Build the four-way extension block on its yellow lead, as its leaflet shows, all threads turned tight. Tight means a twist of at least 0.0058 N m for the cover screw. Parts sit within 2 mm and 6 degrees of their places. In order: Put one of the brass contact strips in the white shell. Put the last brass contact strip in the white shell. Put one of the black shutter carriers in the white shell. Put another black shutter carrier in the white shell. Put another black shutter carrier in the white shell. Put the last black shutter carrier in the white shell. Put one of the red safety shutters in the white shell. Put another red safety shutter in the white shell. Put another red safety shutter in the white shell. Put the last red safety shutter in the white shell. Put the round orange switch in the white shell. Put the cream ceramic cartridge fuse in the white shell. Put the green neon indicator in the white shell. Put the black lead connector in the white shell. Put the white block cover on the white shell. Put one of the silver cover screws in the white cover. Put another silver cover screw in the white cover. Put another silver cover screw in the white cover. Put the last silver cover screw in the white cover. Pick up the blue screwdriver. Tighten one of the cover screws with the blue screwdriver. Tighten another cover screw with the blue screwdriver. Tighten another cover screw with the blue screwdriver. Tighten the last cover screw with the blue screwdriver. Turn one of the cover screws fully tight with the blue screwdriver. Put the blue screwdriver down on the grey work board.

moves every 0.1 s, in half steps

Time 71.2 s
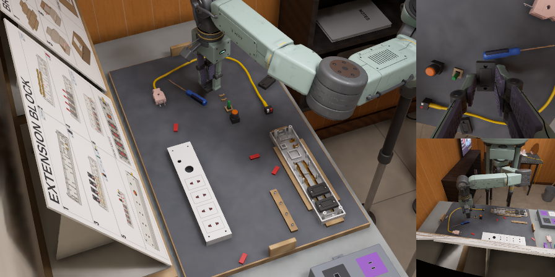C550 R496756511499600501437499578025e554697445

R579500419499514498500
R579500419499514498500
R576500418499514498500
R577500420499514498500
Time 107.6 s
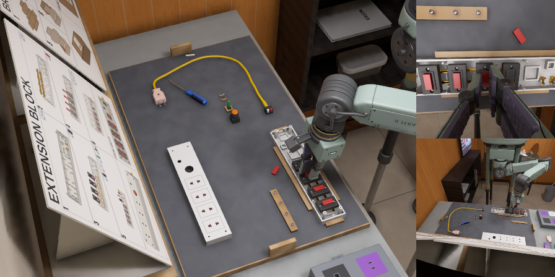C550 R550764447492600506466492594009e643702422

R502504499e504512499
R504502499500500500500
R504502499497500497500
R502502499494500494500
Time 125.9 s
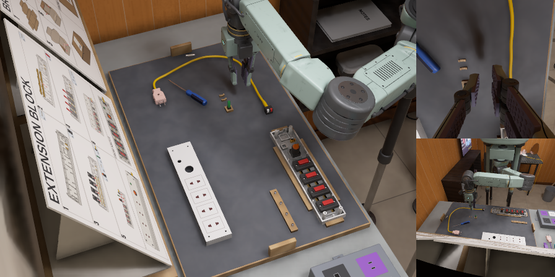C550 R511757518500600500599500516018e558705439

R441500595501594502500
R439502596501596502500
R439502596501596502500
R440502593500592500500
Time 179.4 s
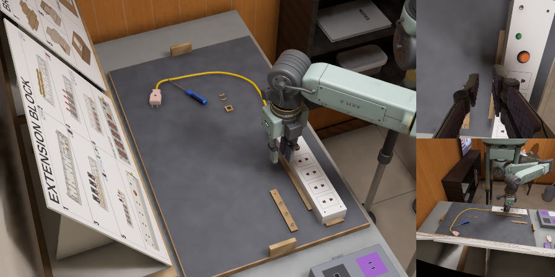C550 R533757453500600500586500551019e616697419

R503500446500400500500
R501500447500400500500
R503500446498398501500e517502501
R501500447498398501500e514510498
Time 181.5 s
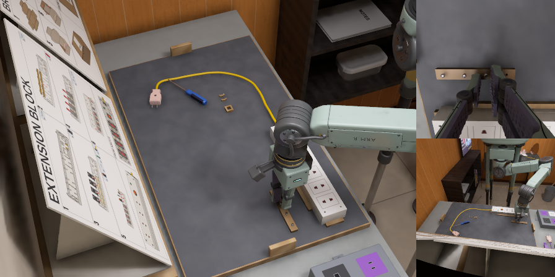C550 R534768431500600500466500594011e623696419

hold
hold
hold
hold
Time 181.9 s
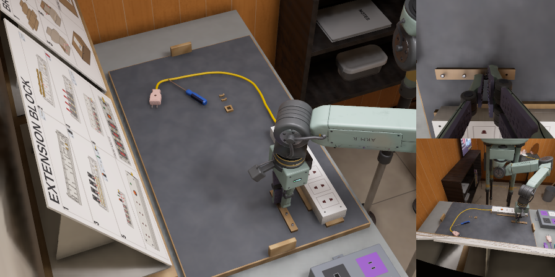C550 R534768431500600500466500594005e623696419

hold
hold
hold
hold
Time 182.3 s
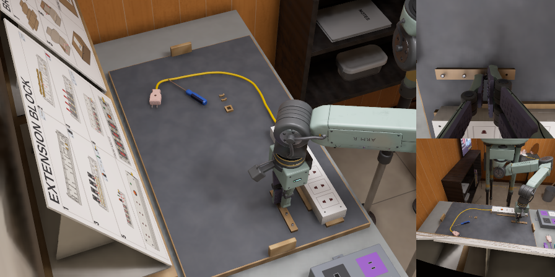C550 R534768431500600500466500594004e623696419

R500490500
R500480500
R500462500
R502452506
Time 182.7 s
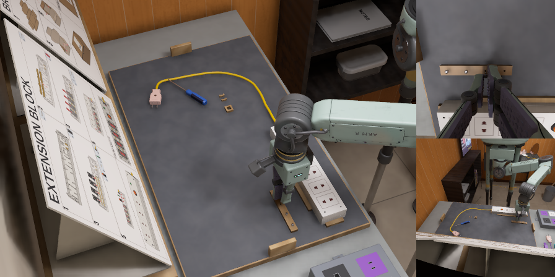C550 R534763432500600500466500594004e623695420

R506444532e504502501
R512448561e504506499
R516466587
R519484603e493482504
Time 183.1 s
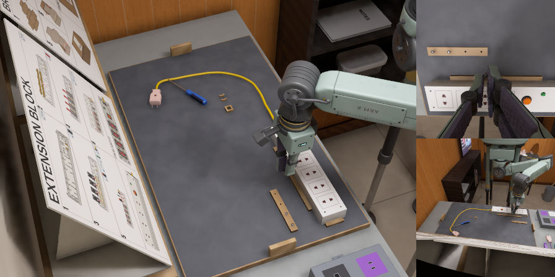C550 R537754445500600499466501594004e624693421

R522496611e481512494
R522498611e474516492
R522498611e466500499
R522498611e459486503
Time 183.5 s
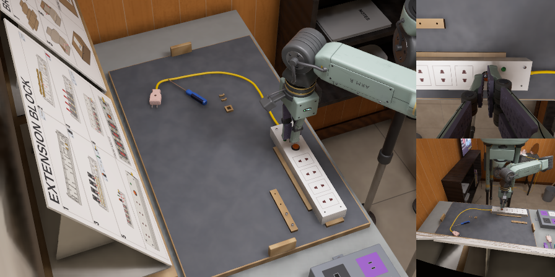C550 R541753468500600499466501594004e619693420

R521502607e444512495
R516510594e443516494
R510524562e457514497
R505532528
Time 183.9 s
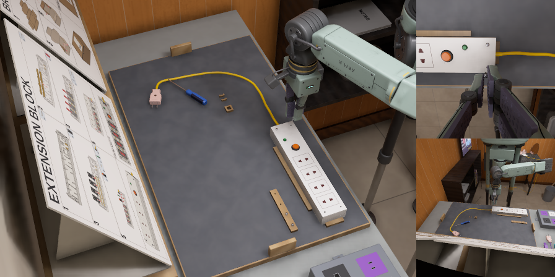C550 R544756484500600499466501594004e608694420

R503524508
R500510500
hold
hold
R495504497
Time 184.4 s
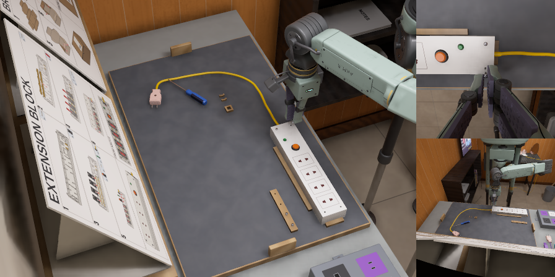C550 R545758485500600500466500594004e608695420

R492506496
R495506497
R497506499500508500500
R501506497500542500500
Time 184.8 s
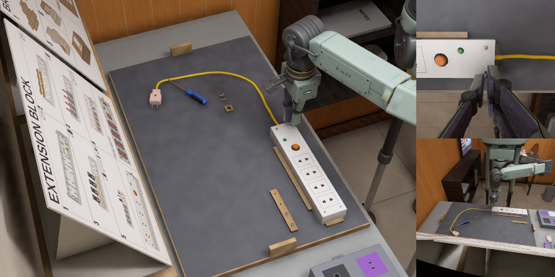C550 R544760484500600500467500595004e607696420

R501508496500580500500
R501506496500604500500
R499502496500592500500
R500500500500520500500
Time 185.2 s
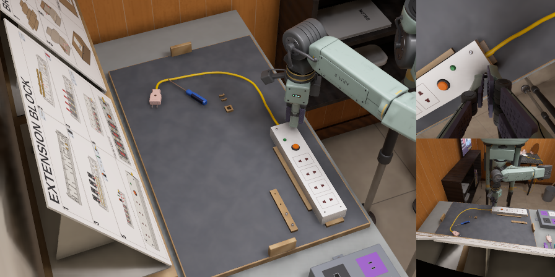C550 R544761483500600500529500596004e606704418

R501500502500444500500
R501504504500402500500
R500504506500406500500
R501504502500478500500
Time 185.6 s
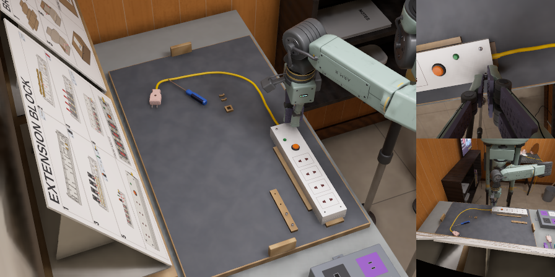C550 R544761484500600500478500597004e607697419

R501504497500542500500e496526493
R500504500500514500500
R499502503500452500500
R499500503500446500500
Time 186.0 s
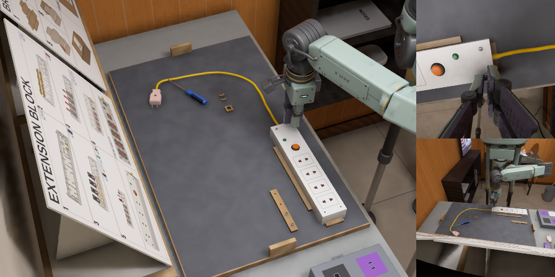C550 R544762484500600500476500597004e606698419

R500498500500476500500
R500500500
hold
hold
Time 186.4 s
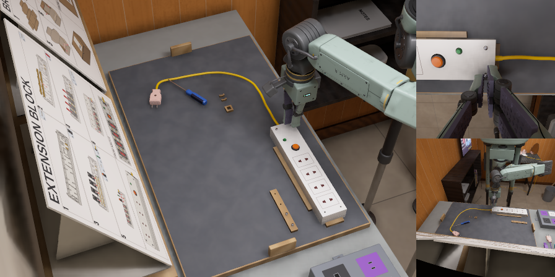C550 R544762484500600500466500594004e606697419

R500504500
R500510500500506500500
R499508498500530500500
R501504496500560500500
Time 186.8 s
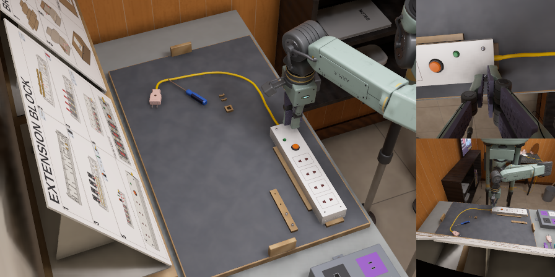C550 R544763484500600500479500598004e606698419

R501502496500590500500
R500502494500608500500
R498502494500616500500
R498502494500618500500e491552492
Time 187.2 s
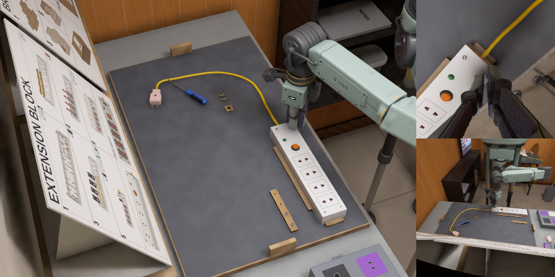C550 R544763483500600500553500585004e605706417

R496502495500620500500
R496502495500620500500
R495502497500620500500
R494502500500618500500e496504499
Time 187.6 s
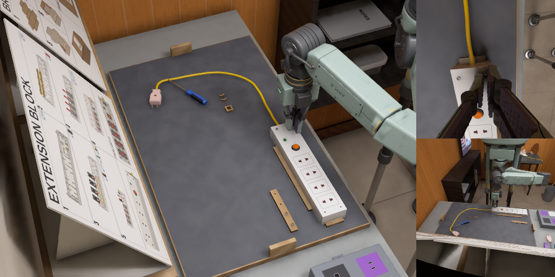C550 R543763482500600500599500515004e603715416

R494502500500618500500
R494502502500620500500e496502499
R494502502500618500500e496494501
R495502504500620500500
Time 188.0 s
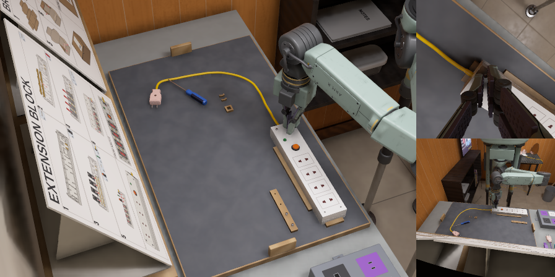C550 R541763482500600500576500435004e602715416

R497502505500620500500e490512501
R497502505500610500500e498490501
R499502503500572500500
R500502500500530500500
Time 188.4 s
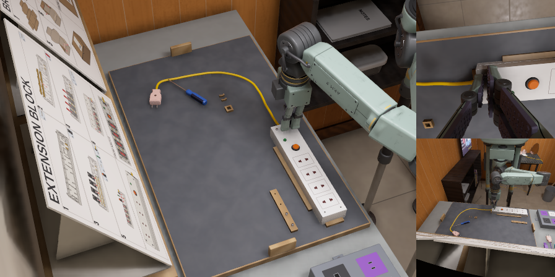C550 R541763483500600500523500403004e601714417

hold
hold
R500500500500500500500
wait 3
R500500500500500500510
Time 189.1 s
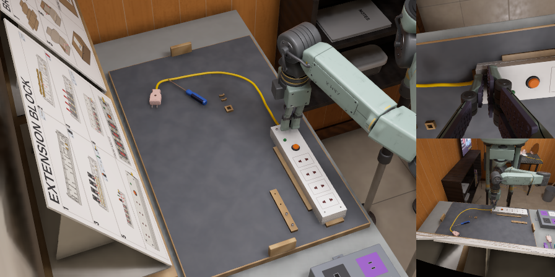C550 R541763483500600500521500402005e601714417

R500500500500498500506
hold
hold
hold
hold
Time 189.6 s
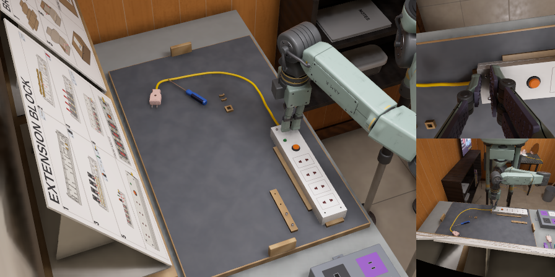C550 R541763483500600500522500402012e601714417

R501484496500496500500
R499468490500486500500
R499468473500458500500
R498478454500426500500
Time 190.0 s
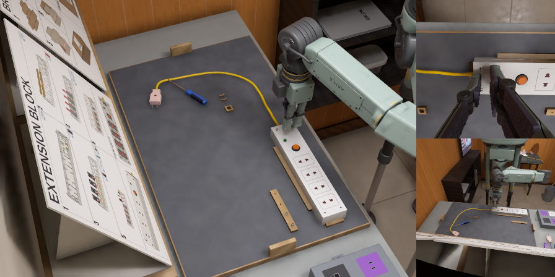C550 R541758479500600500542500409012e603711417

R497488440500406500500
R496496438500402500500
R496500436500396500500
R496502436500398500500
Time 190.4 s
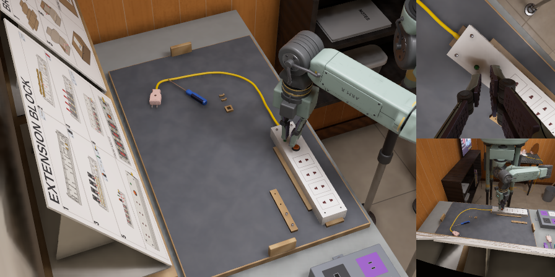C550 R540757466500600500591500460012e614706417

R496500436500400500500
R496500436500396500507
R496500436500396500500
R496500438500400500500
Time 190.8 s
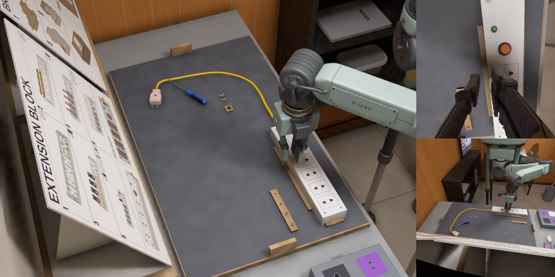C550 R539757453500600501595500532019e621701418

R496500436498400501500
R496500436498398501500
R496500436500396500500
R496500438500396500500
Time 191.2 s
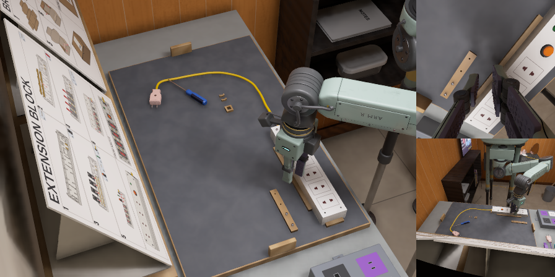C550 R538757440500600501548499588019e626696420

R496500436500396500500e507496502
R496502438498400501500e504508499
R495516441500406500500
R496530451499420498500
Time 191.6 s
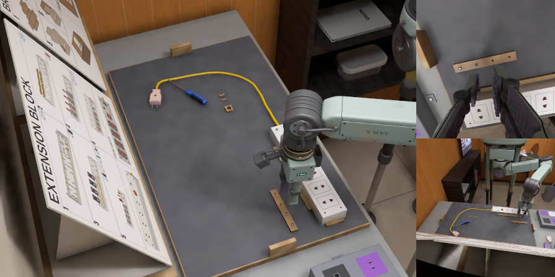C550 R537759427500600501481499598019e627695420

R499538471498452501500
R501538489498480501500
R500524500
hold
